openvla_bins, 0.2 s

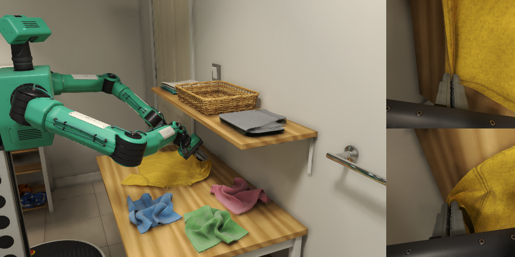R 52 135 1531, 68 58 45, -69 72 11, 4. L -82 88 1827, 60 66 45, -76 65 6, 3. Base. Camera 679, -2 -95 -30

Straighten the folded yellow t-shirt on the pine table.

113 125 125 128 127 130 14 125 127 128 125 127 132 0 128 128 128
